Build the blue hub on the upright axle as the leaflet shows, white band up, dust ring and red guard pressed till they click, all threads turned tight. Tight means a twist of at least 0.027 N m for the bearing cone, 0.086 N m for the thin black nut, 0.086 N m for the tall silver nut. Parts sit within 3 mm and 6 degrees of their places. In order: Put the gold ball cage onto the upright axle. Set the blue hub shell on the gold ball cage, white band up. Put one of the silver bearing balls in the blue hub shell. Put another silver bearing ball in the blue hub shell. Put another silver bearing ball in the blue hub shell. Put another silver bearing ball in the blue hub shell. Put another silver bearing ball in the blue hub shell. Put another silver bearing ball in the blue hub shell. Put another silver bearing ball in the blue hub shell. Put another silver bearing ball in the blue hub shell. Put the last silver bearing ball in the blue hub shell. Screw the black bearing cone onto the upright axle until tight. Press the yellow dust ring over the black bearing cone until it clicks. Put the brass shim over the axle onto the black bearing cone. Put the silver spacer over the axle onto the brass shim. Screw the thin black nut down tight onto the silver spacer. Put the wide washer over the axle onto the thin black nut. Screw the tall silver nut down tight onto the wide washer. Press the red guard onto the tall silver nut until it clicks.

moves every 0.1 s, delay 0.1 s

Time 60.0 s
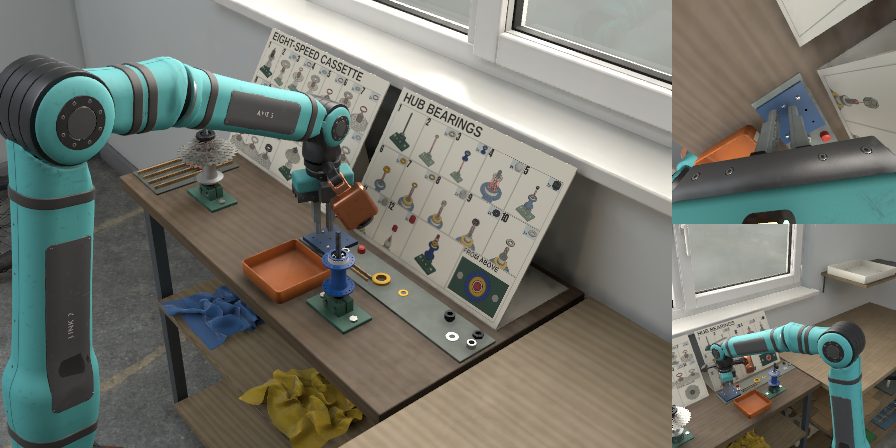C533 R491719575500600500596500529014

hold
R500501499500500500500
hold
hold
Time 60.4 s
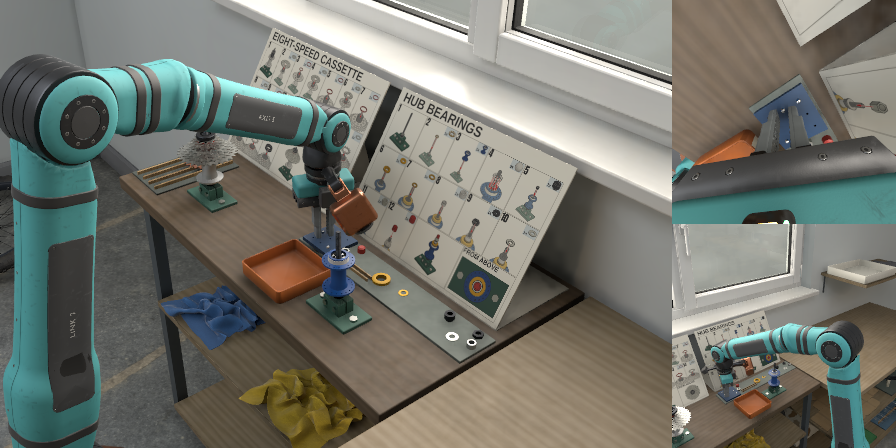C533 R491721575500600500596500529014

R499499499500500500493
hold
hold
R500499499500500500497
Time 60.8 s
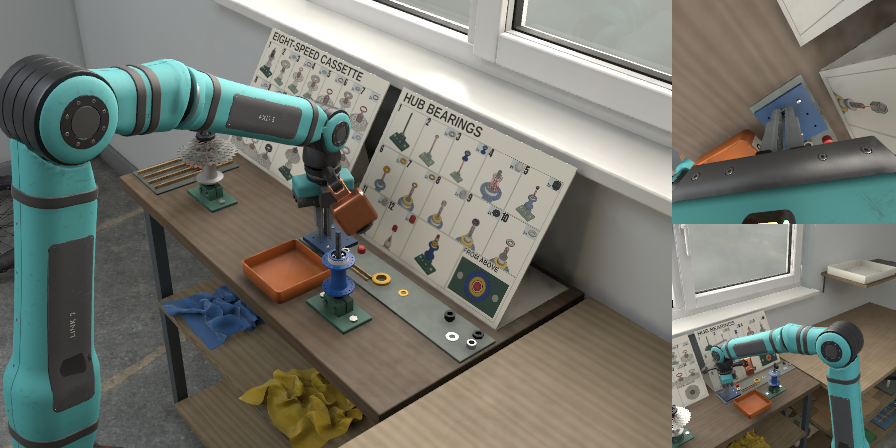C533 R491721575500600500596500529006

hold
hold
R500499499500500500508
hold
hold
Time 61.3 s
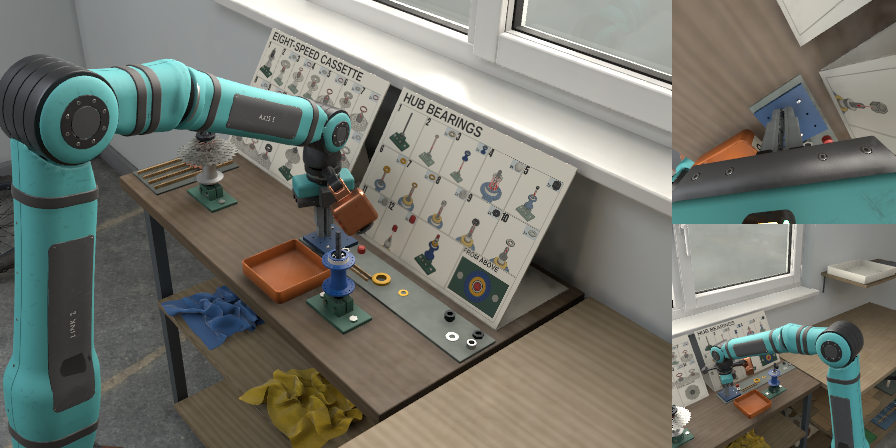C533 R491721575500600500596500529005

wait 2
R499486498500501500500
R499472495500503500500
R497454486500507500500
R496444476500513500500
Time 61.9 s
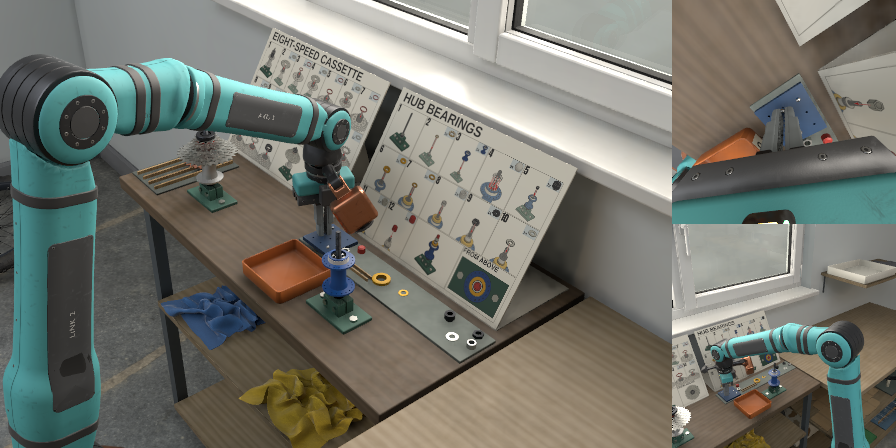C533 R491718574500600500596500528005

R494441463500520500500
R493444453500526500500
R492453443500531500500
R492461436500534500500
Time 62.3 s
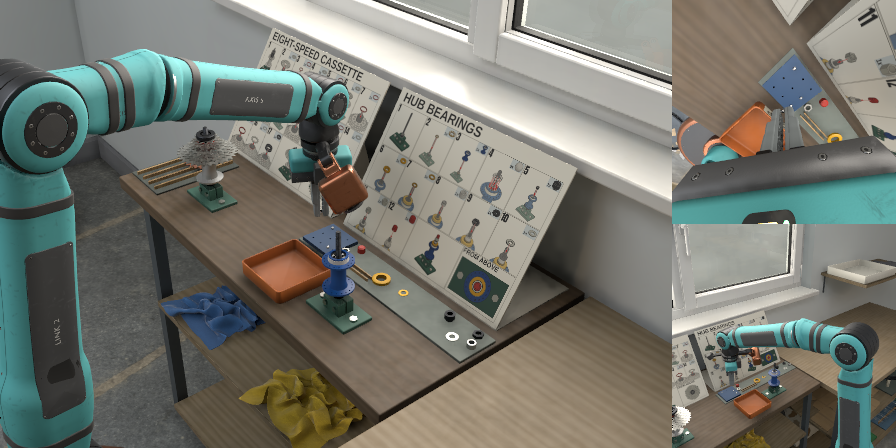C533 R490702566500600500599500511005

R492469431500536500500
R493475428500536501500
R496482426499535501500
R499489425499533501500
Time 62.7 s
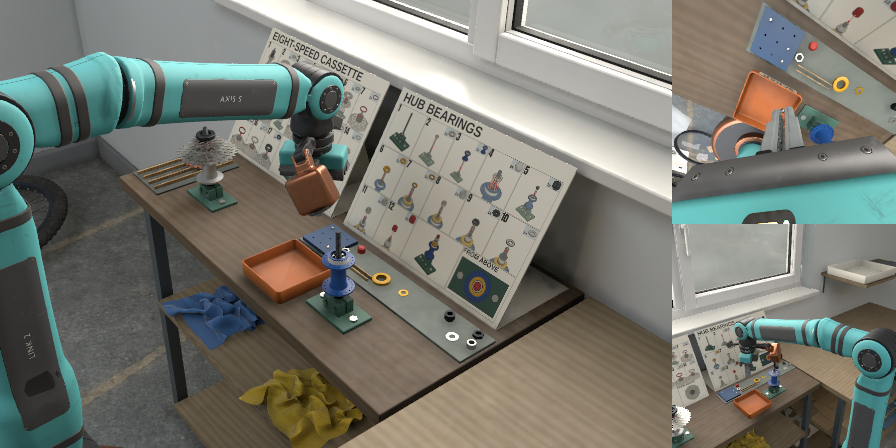C533 R488692547500600501597500476005

R504496429499528500500
R509502435499523500500
R515508448499516500500
R520511462499511500500
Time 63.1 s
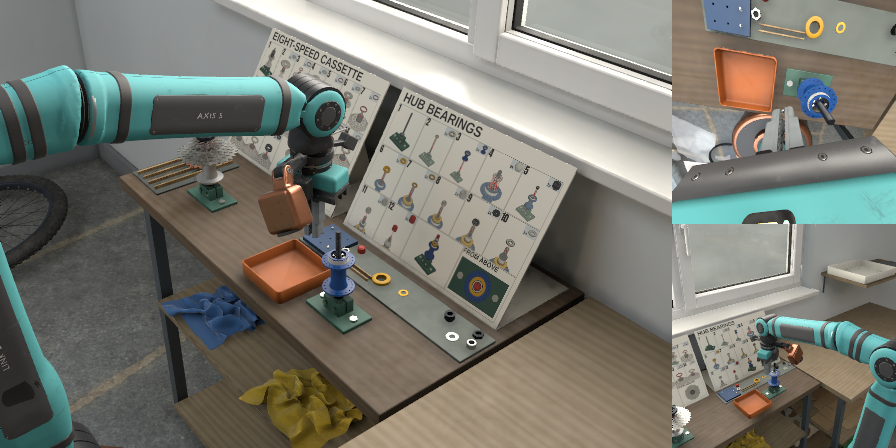C533 R488689525500600501585501447005

R521512478
R519510489
R513507496
hold
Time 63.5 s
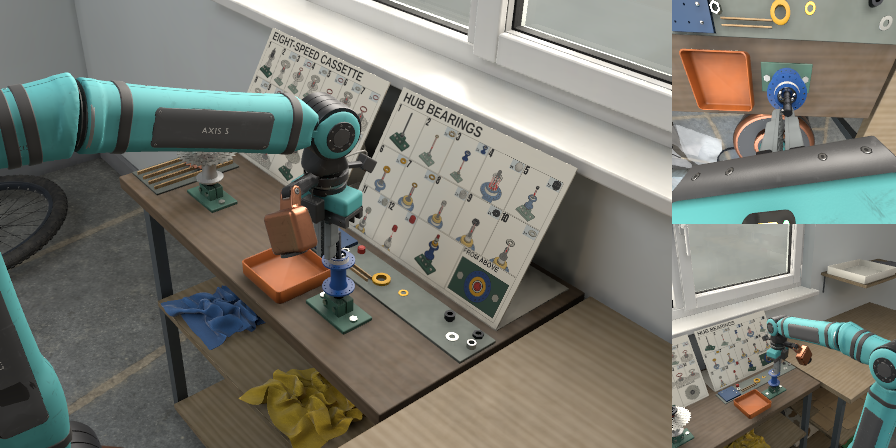C533 R494693516499600500579501439005

hold
hold
R499499500
hold
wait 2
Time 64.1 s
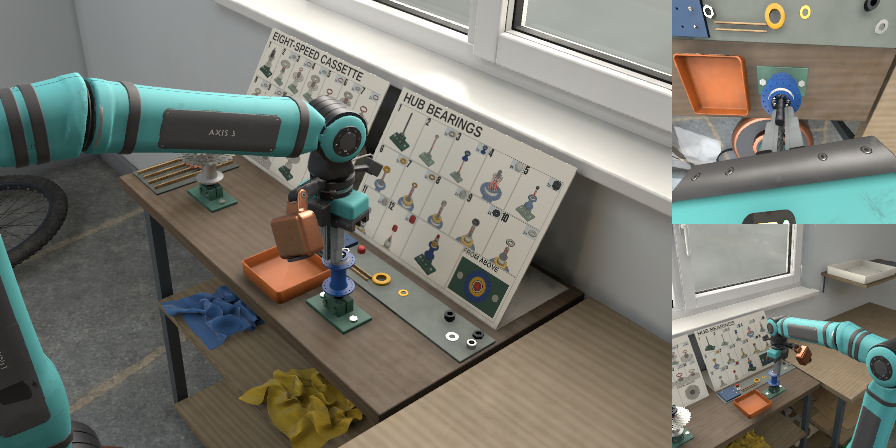C533 R496694516500600500579500439005

R499499499500500500510
R499499499500500500509
hold
hold
hold
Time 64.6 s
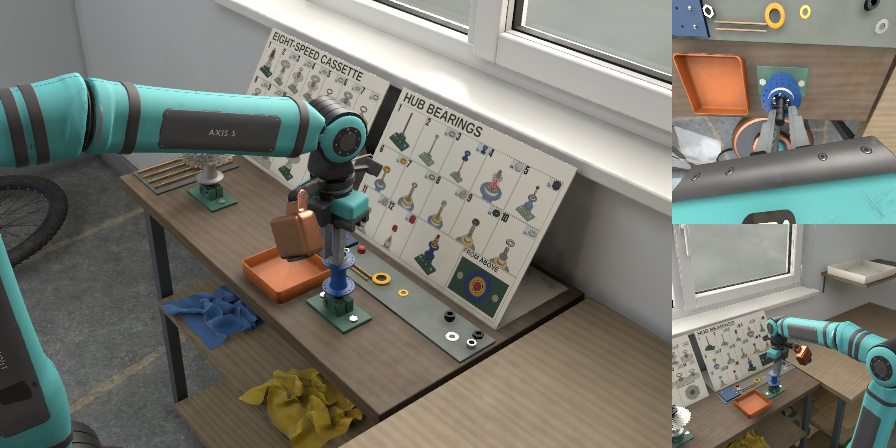C533 R496694516500600500579500439014

hold
R487494499
R474490500
R464487512
R462488528
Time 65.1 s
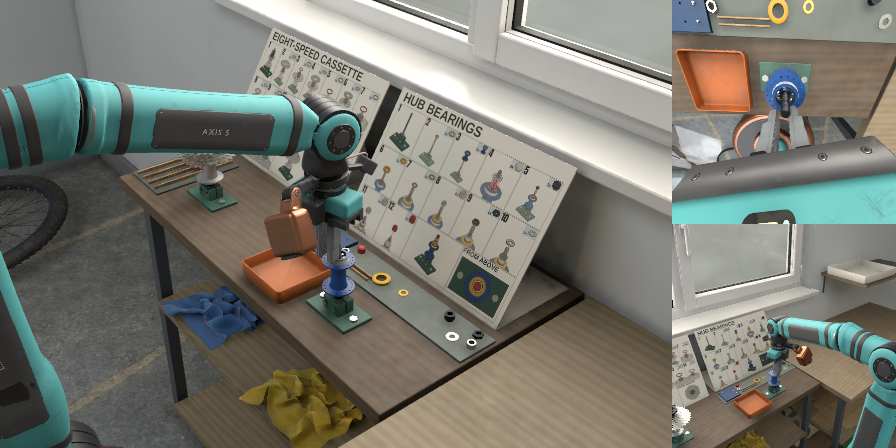C533 R492692516500600500579500439014

R472493549
R484500564500497500500
R497506574500489500500
R506511578501479500500
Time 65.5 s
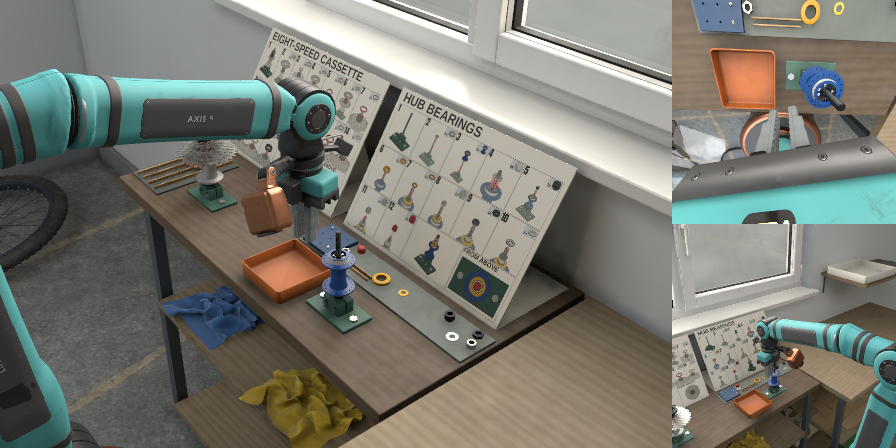C533 R484690529500600499580499439014

R512516578501467500500
R516520577501457500500
R519525575501450500500
R521530573501447500500
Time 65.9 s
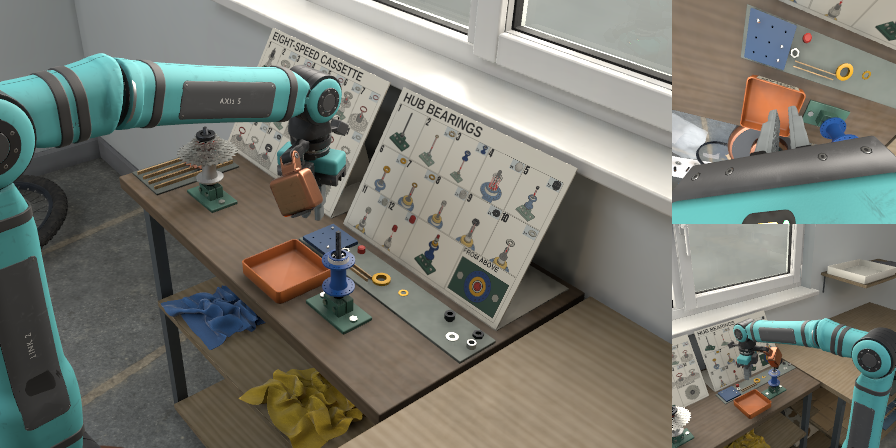C533 R488695552500600499595500468014

R521538568501450500500
R520544561501456500500
R516546547501468500500
R511543531500479500500
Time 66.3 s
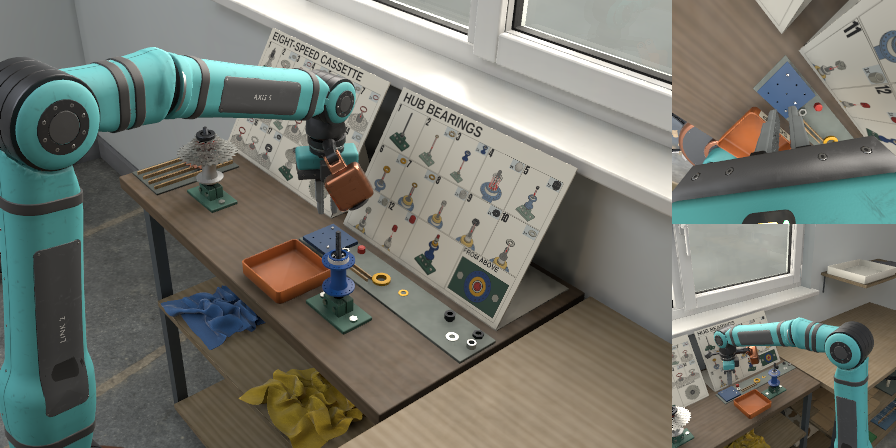C533 R494706572500600500598500518014

R506531517
hold
R501507502501498500500
hold
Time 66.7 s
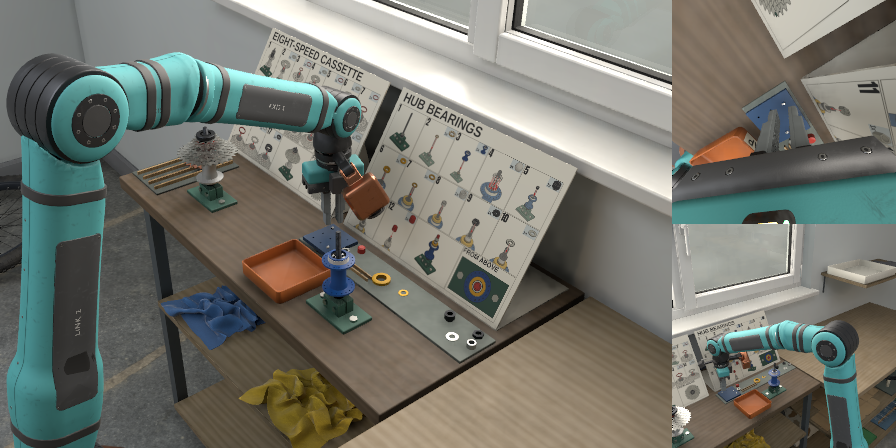C533 R496716578500600499595500531014

hold
hold
R500505499
R500510498
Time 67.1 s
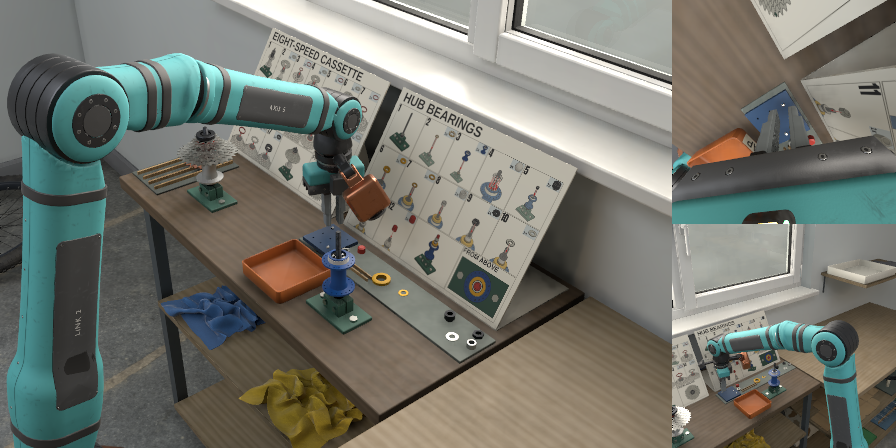C533 R496716578500600500595500531014

R500513498
R500512499
R500508499
hold
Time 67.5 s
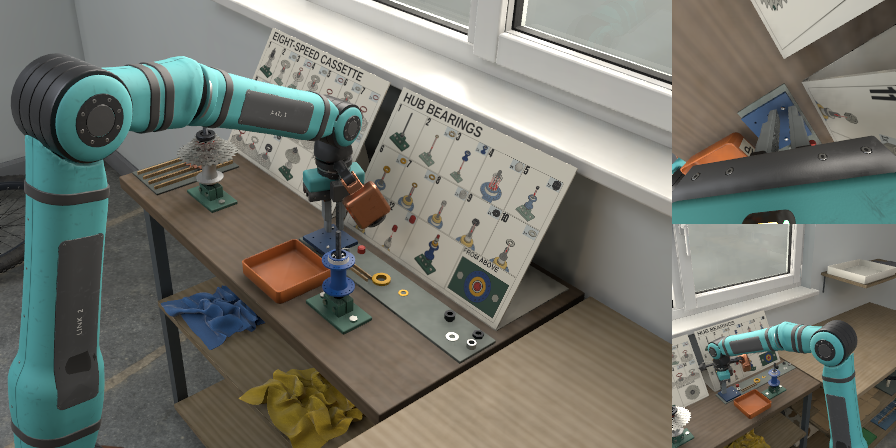C533 R496720578500600500595500531014

hold
hold
hold
R499499499500500500493
hold
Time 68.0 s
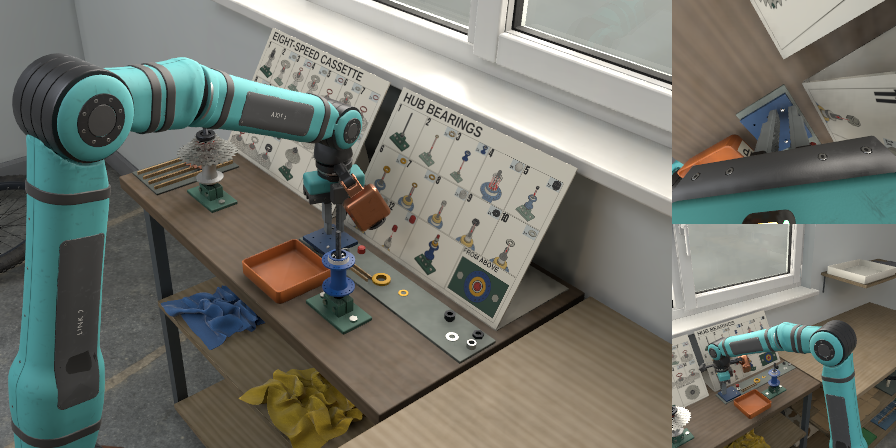C533 R496721578500600500595500531014

hold
R500498499500500499497
hold
hold
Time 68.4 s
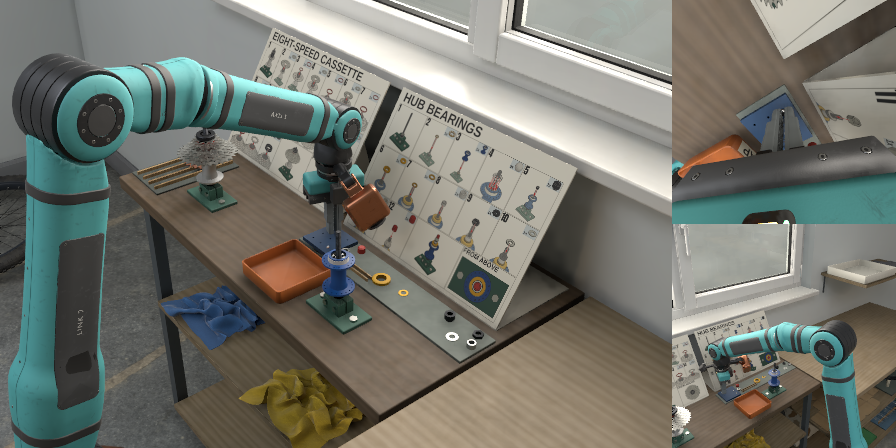C533 R496721578500600500595500531005

R499499499500500500508
hold
hold
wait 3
R502487493500499500500
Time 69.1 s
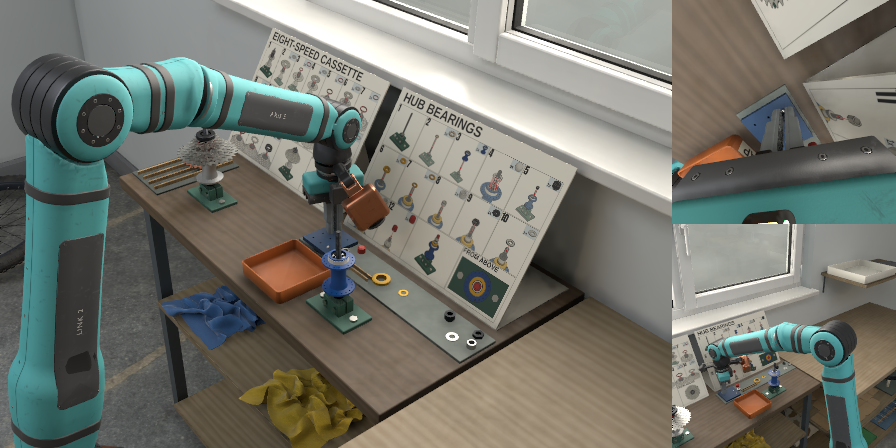C533 R496721578500600500595500531005

R505475485500496500500
R509462471500489500500
R513456457500481500500
R515456446500472500500
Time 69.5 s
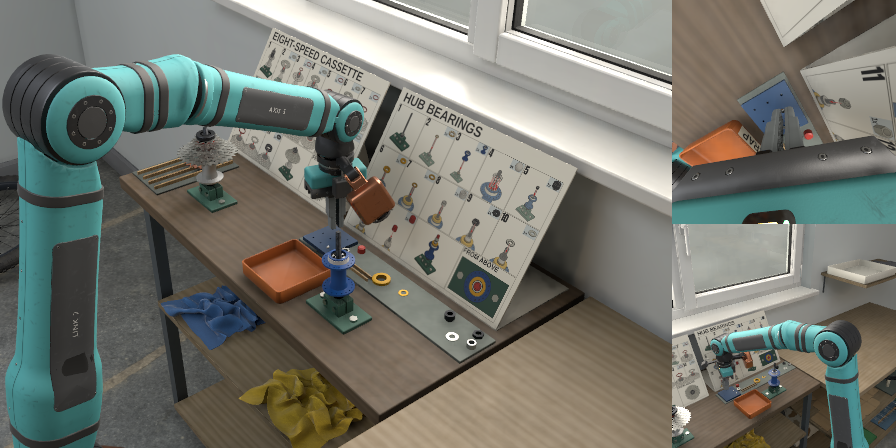C533 R498714574500600500593500537005

R516457439500465500500
R516460435500459500500
R515463432500455500500
R512467430500455499500
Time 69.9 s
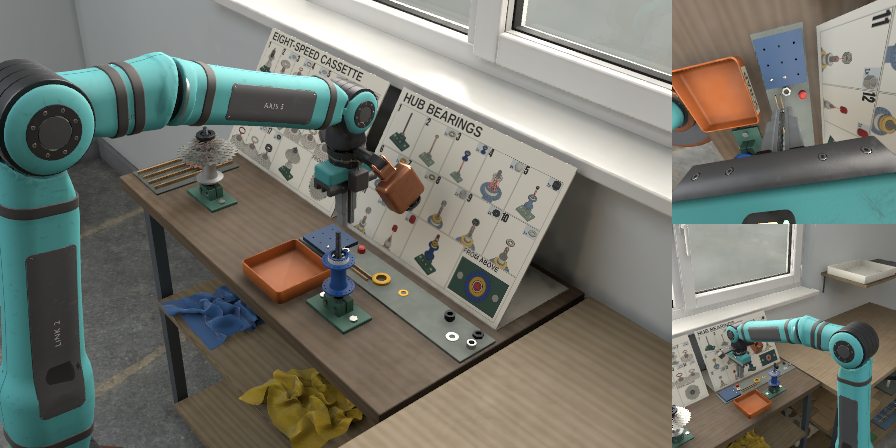C533 R502702556500600500574500567005

R509471428500456499500
R505477430500462499500
R501484433499468500500
R496492442499477500500
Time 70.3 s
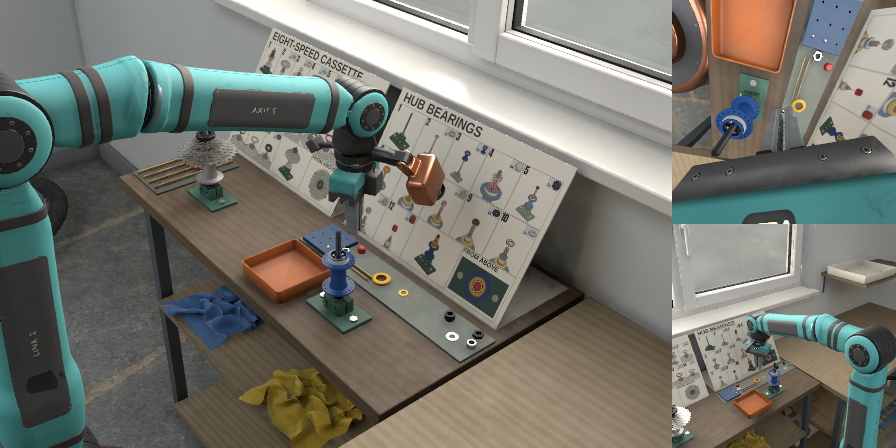C533 R505694535500600501538499592005

R492498452499484500500
R490502464
R490503474
R493503485
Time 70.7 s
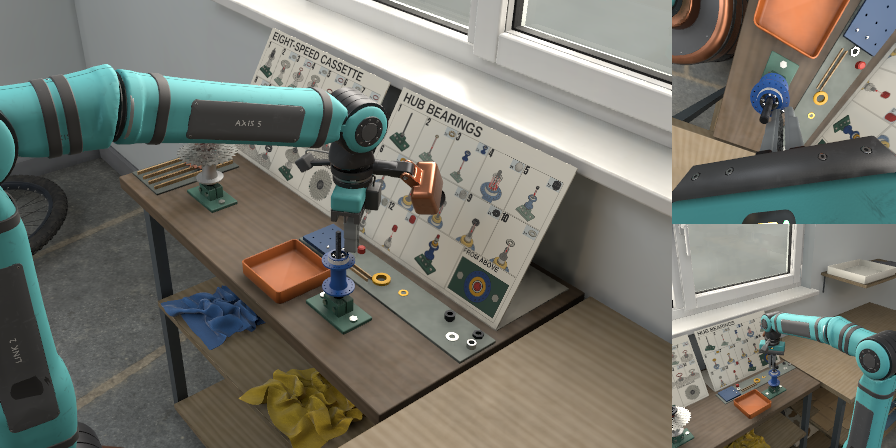C533 R503693521500600500522500598005

hold
R498500497
hold
hold
R499499499500499500510
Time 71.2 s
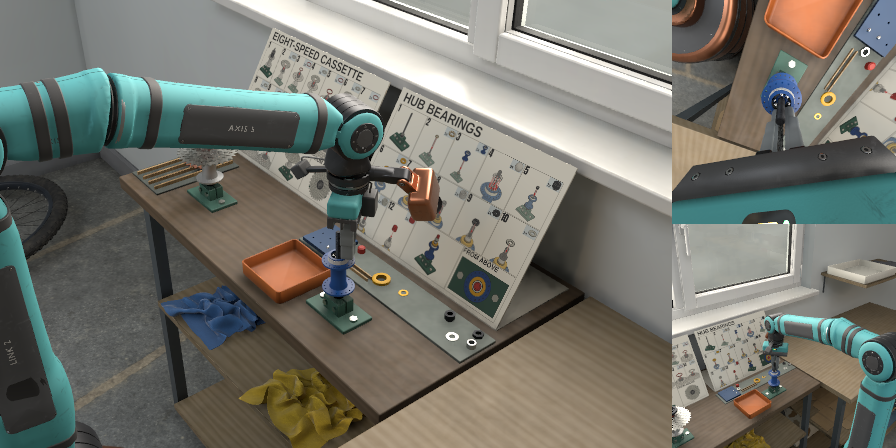C533 R502694518500600500521500598005

R499499500500499500509
hold
R499499500
hold
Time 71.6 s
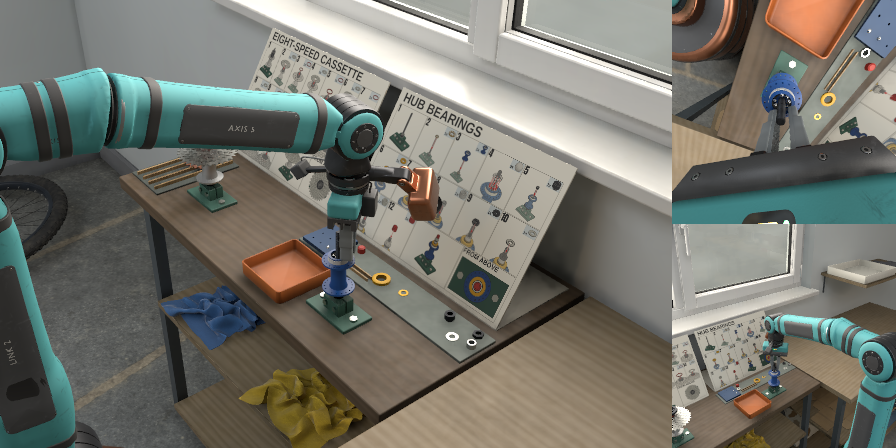C533 R502694518500600500520500598014

hold
hold
R507496507500498499500
R515494516500493499500
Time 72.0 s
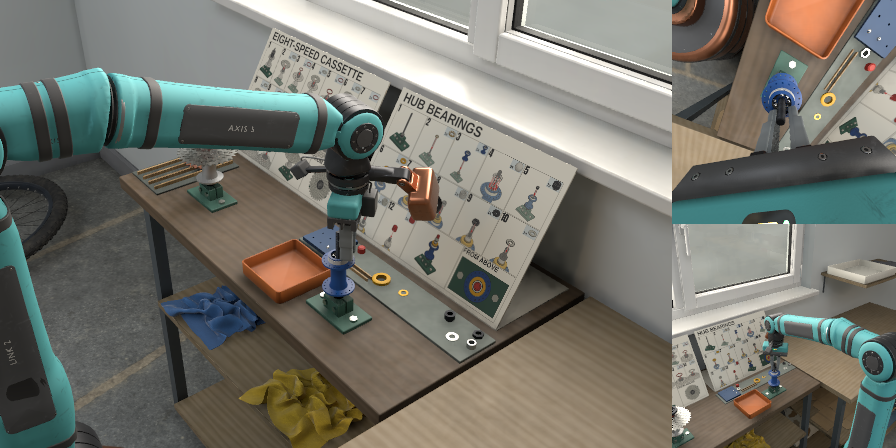C533 R502694518500600500520500598014

R519496533500482500500
R517500547500469500500
R509506554500457500500
R502510555500450500500
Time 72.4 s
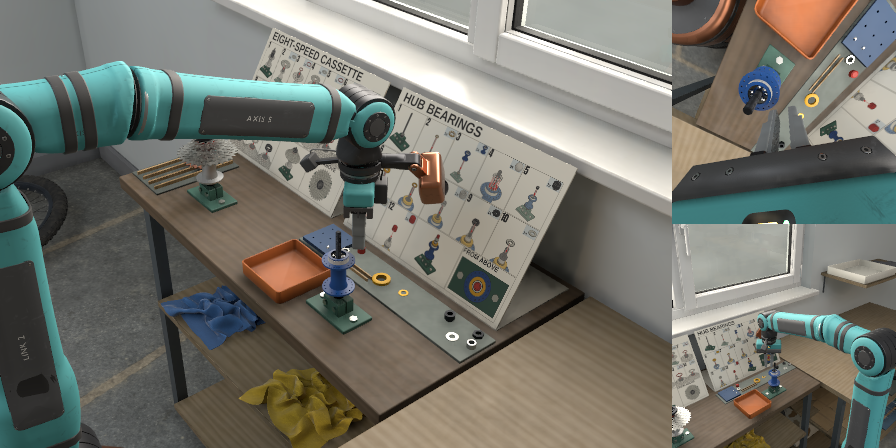C533 R507693527500600500502500600014

R495512551501446500500
R492514547501444500500
R489516545501443500500
R488517543501443500500
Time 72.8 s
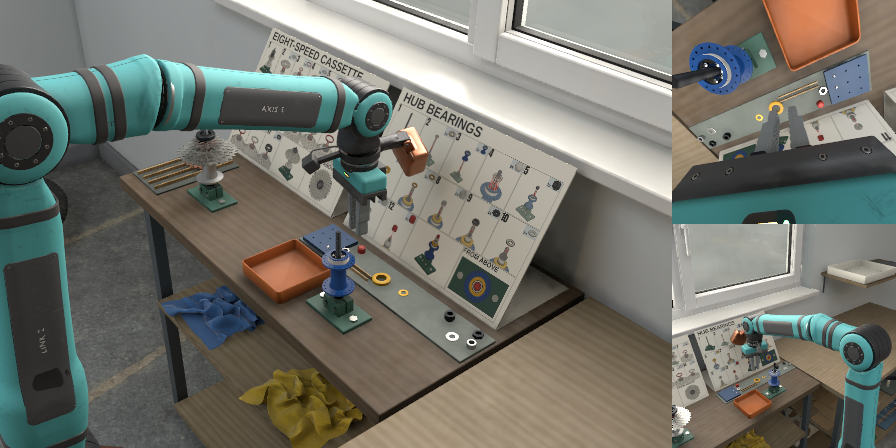C533 R507697543500600499449501586014

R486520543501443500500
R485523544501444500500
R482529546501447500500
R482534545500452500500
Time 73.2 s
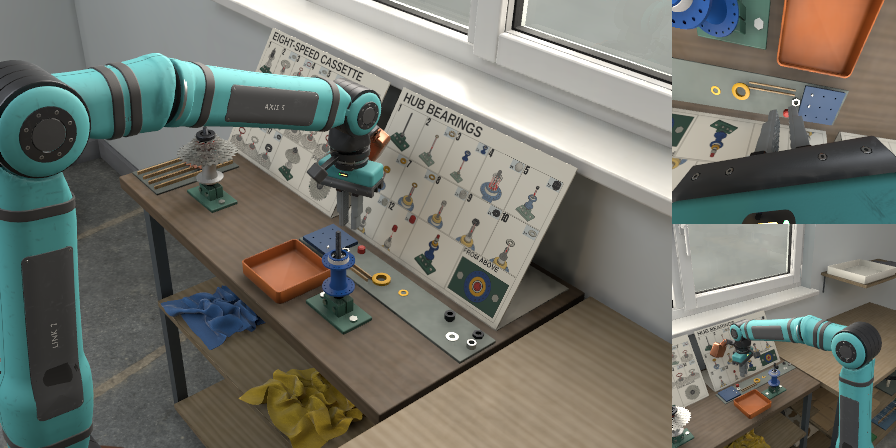C533 R503703556500600500410501543014

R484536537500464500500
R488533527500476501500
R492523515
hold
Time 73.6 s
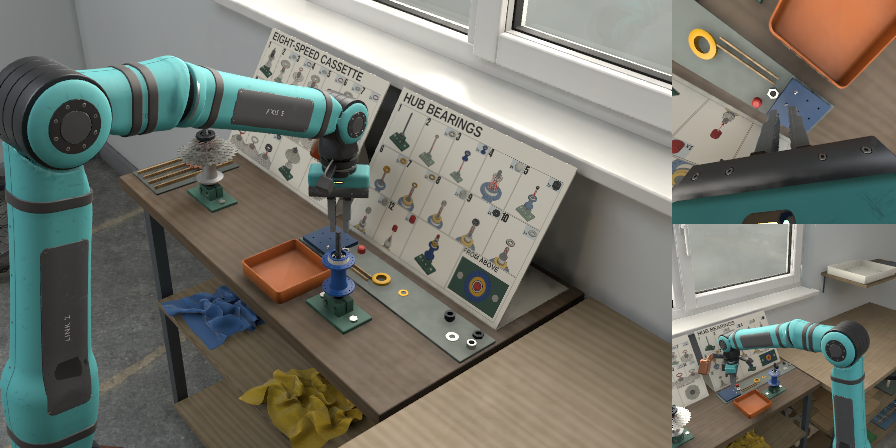C533 R499714567500600499400500506014

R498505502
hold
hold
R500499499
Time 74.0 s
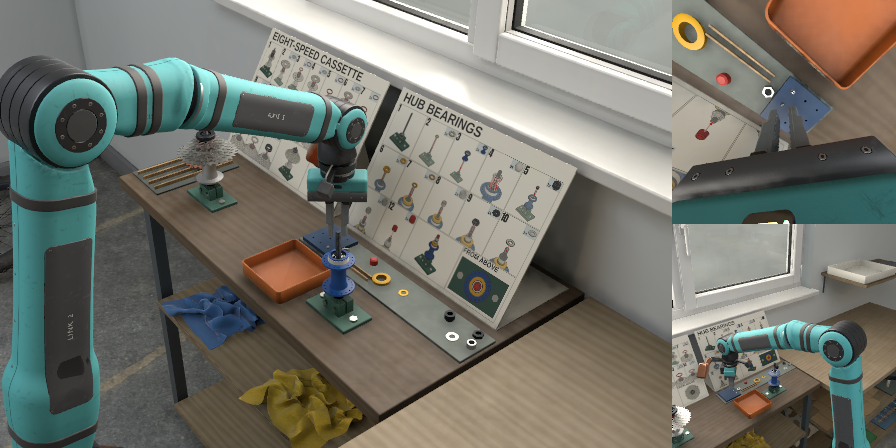C533 R498716569500600500400500504014

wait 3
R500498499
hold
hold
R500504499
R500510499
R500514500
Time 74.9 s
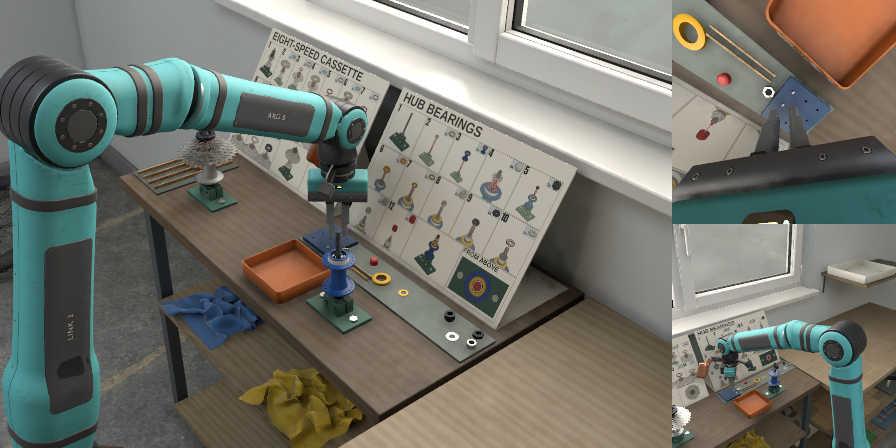C533 R498716568500600500400500504014

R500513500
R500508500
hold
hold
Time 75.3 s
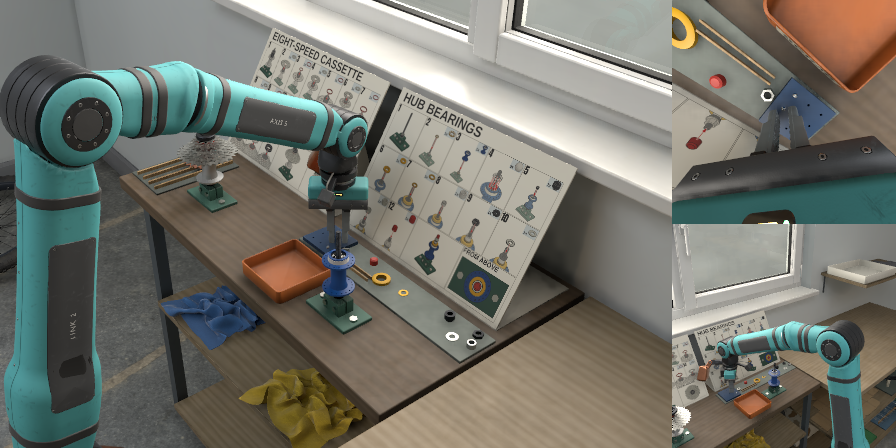C533 R499720569500600500400500504014

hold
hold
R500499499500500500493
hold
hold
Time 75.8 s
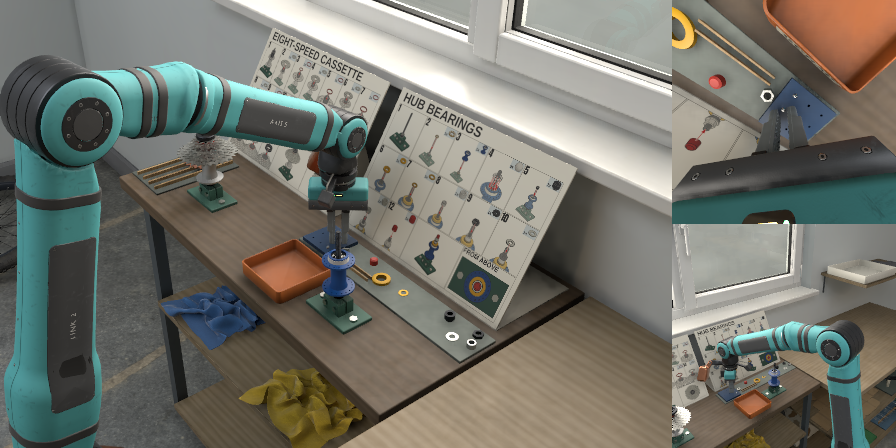C533 R498721569500600500400500504006

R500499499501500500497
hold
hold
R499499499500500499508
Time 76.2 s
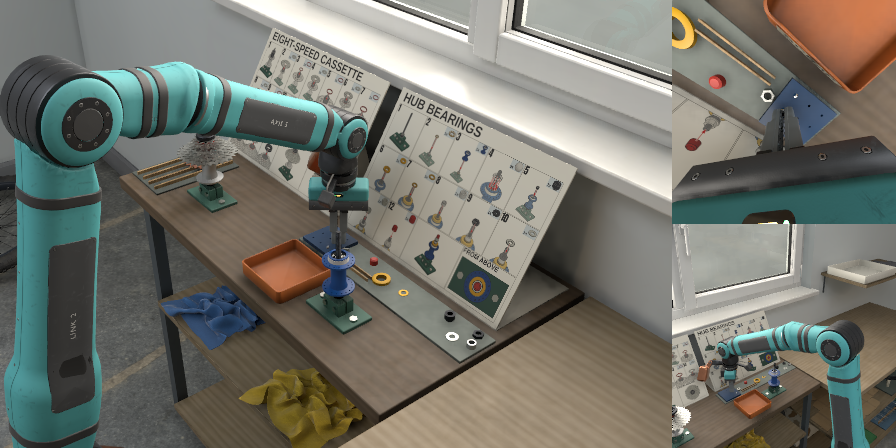C533 R499721569500600500400500504005

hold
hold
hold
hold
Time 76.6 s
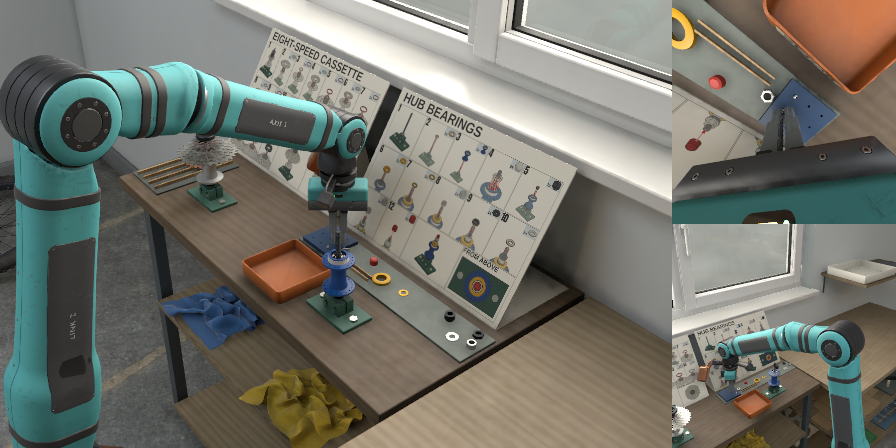C533 R499721569500600500400500504005

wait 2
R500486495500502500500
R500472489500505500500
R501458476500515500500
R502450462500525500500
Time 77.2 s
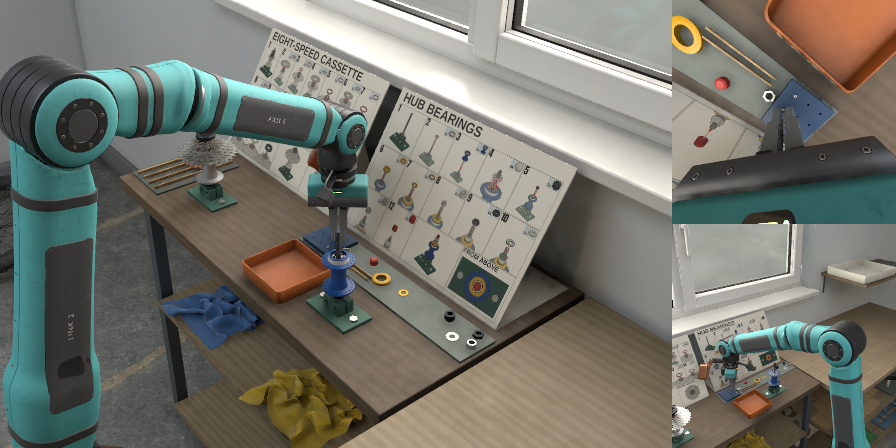C533 R499717567500600500400500506005

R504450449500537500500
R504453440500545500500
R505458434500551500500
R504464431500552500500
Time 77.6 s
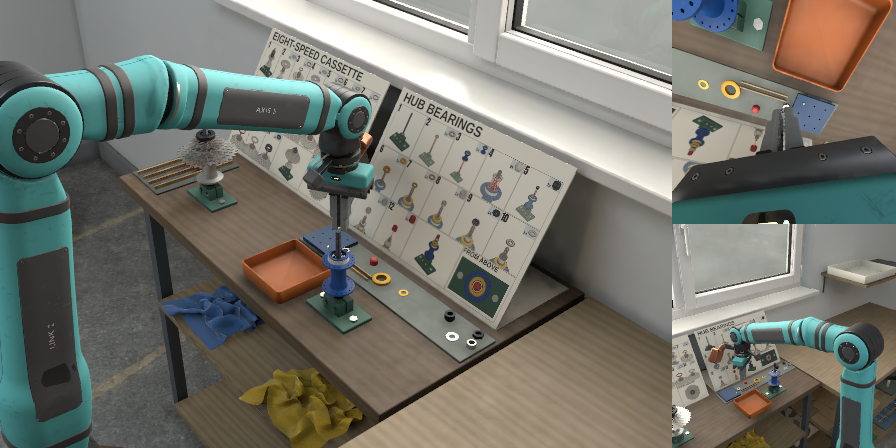C533 R500703553500600500409500542005

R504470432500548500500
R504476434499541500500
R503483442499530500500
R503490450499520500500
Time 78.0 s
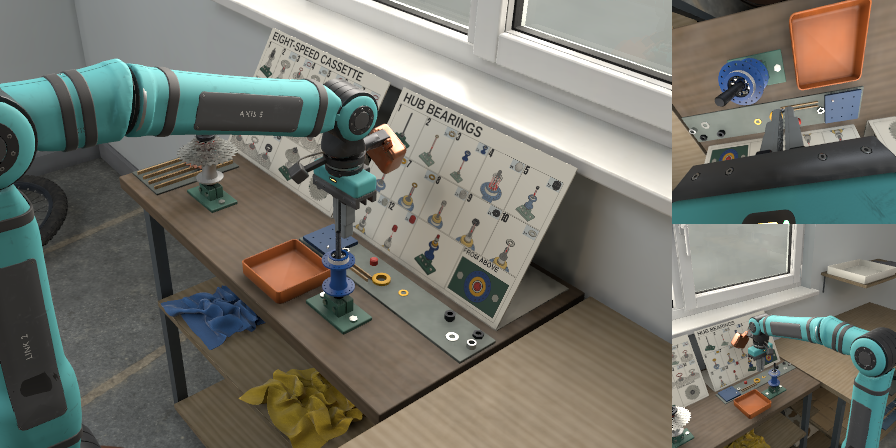C533 R501694533500600501439499580005

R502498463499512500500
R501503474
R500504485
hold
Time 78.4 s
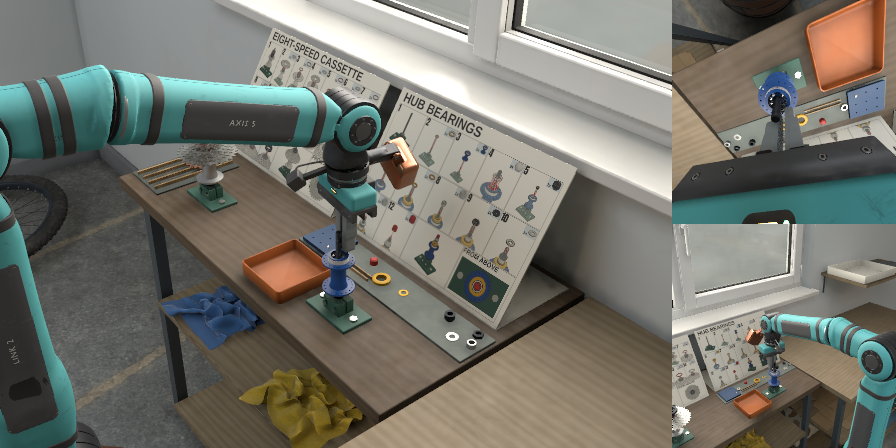C533 R502693522500600500451500587005

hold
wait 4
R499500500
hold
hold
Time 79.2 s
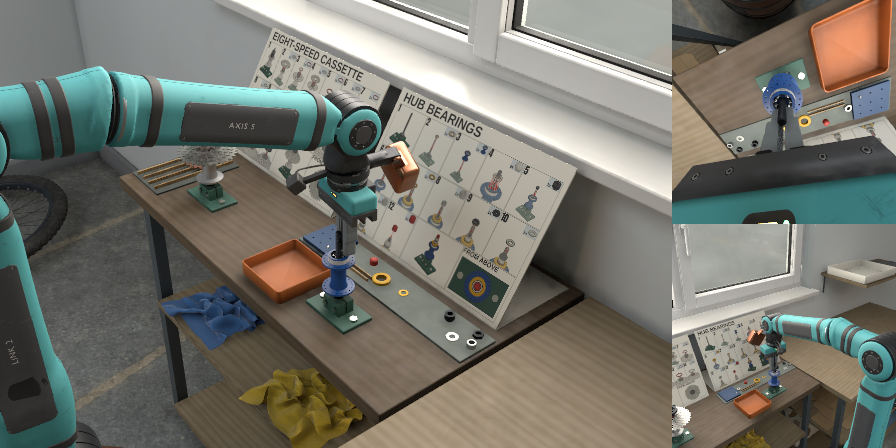C533 R502693521500600500451500587005

R499499500500500500510
R499499500500500500509
hold
hold
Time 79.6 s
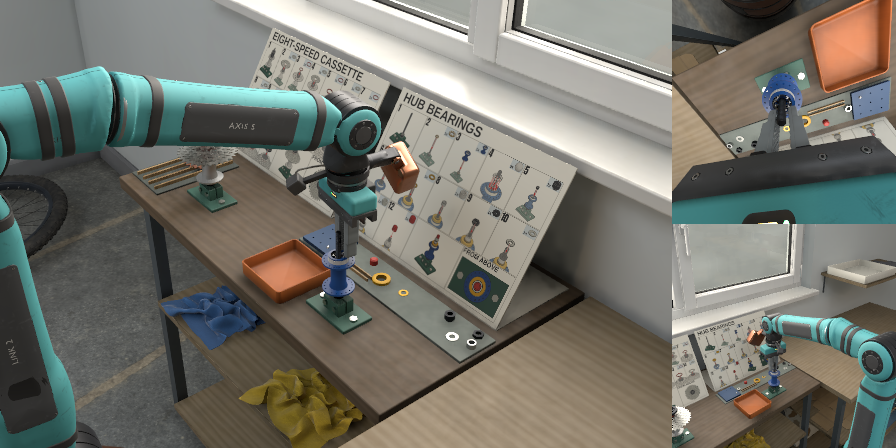C533 R502694521500600500451500587014

hold
hold
R502497510500498500500
R505495522500493500500
R505496540500482500500
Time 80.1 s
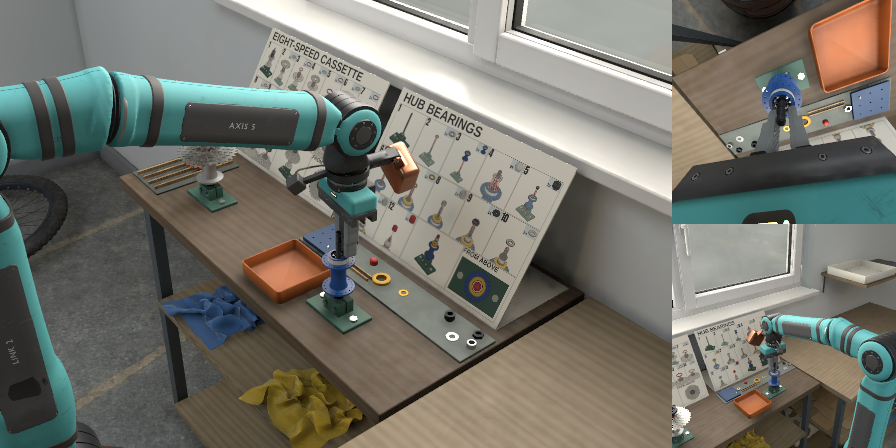C533 R502694521500600500451500587014

R503500552500470500500
R497506556500459500500
R492511556501451500500
R488516551501447500500
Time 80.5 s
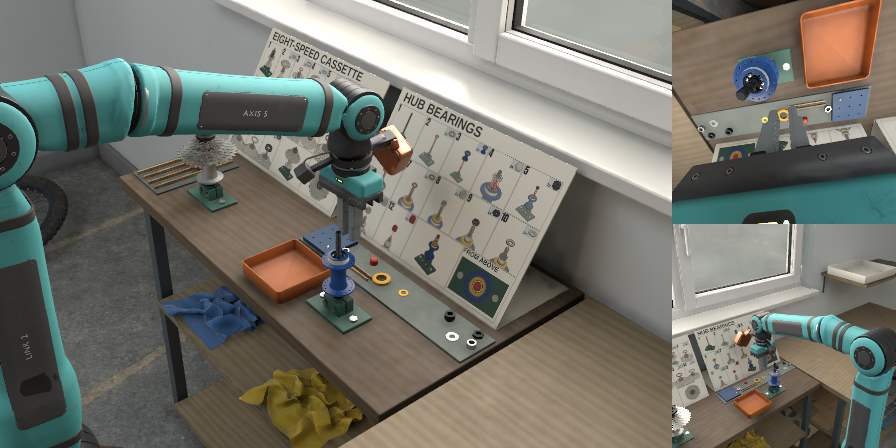C533 R503693534500600499432500573014

R486519548501445500500
R484523545501445500500
R483527544501446500500
R481534543501449500500
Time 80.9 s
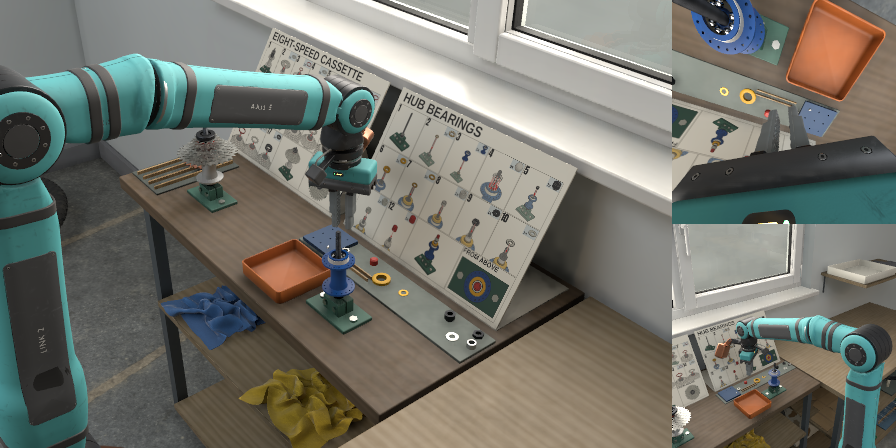C533 R500699549500600499404500526014

R480538541501454500500
R483539532500466500500
R487535522500478500500
R492524512
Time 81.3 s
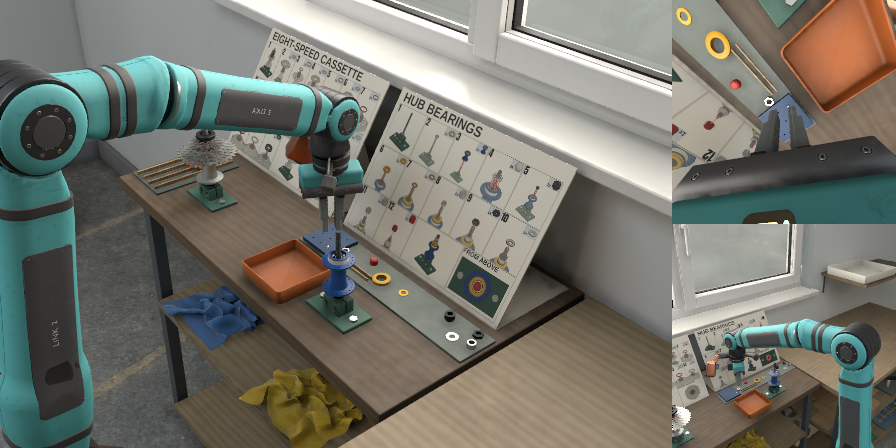C533 R495710562501600500403500477014

R496513505
hold
hold
hold
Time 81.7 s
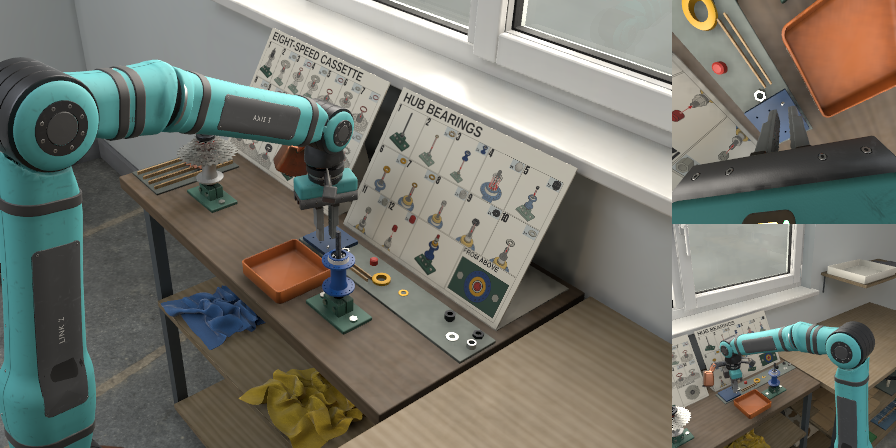C533 R493716565501600500405500468014

hold
R500505499
R500511499
R500514499
R500513500
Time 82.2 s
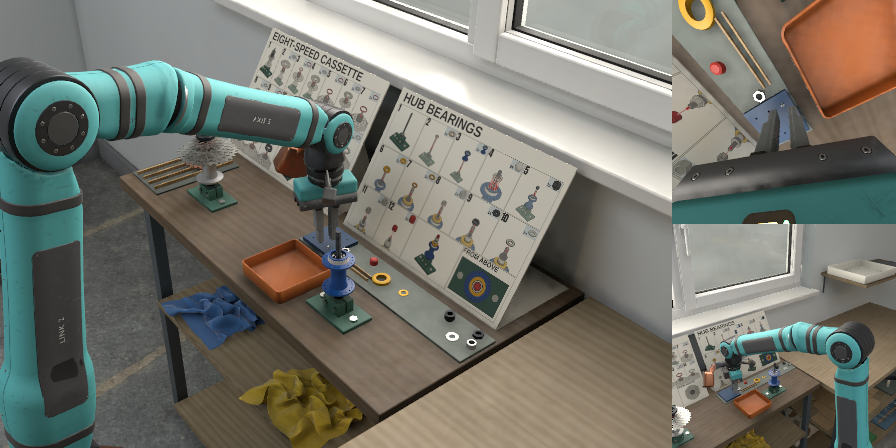C533 R493717565500600500405500468014

hold
hold
R499501499
hold
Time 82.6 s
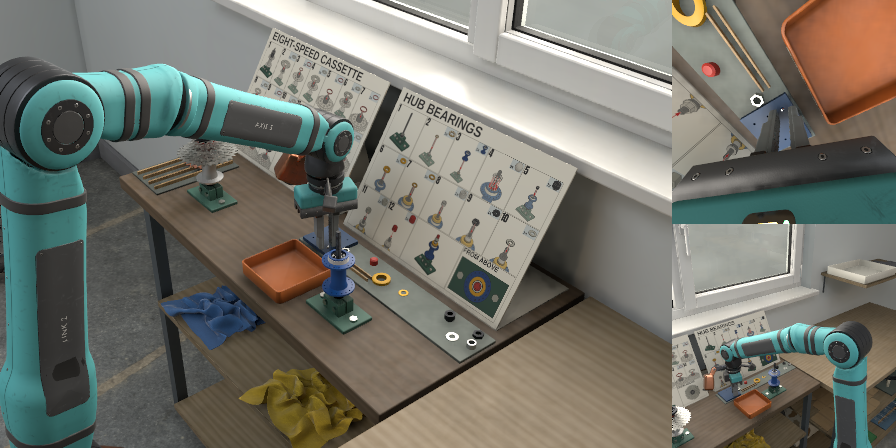C533 R493721565500600500405500468014

hold
hold
R500499499500499500493
hold
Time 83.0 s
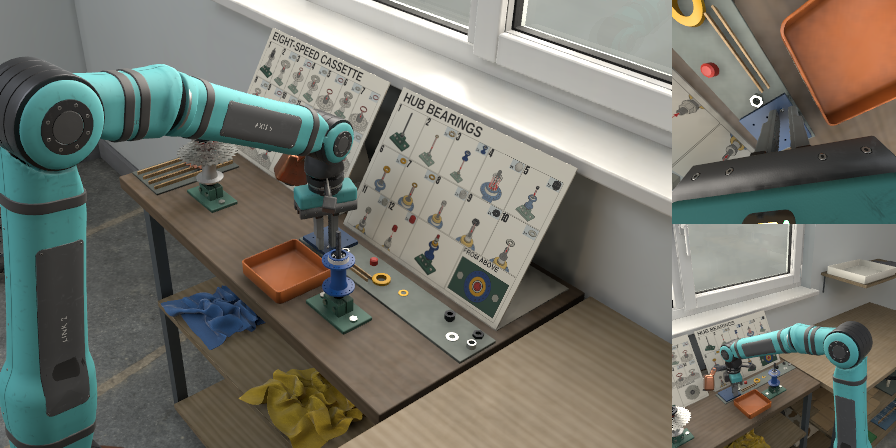C533 R493721565500600500405500468012

hold
R500499500500500500497
hold
hold
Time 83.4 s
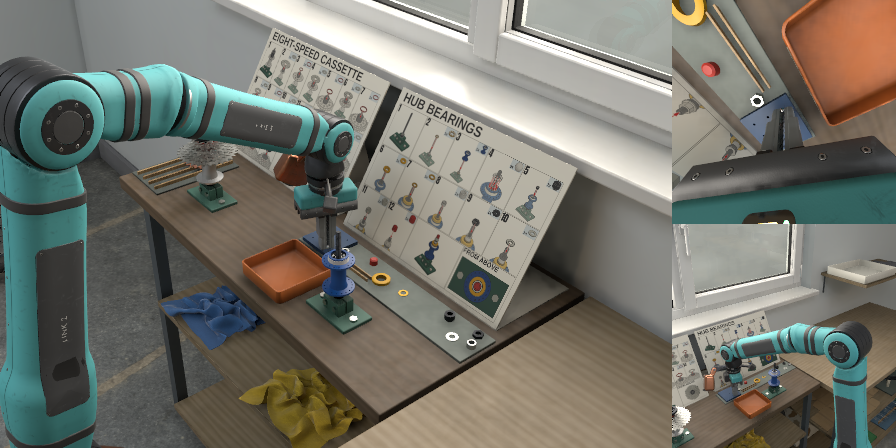C533 R493721565500600500406500467005

R499499499500500500508
hold
hold
hold
hold
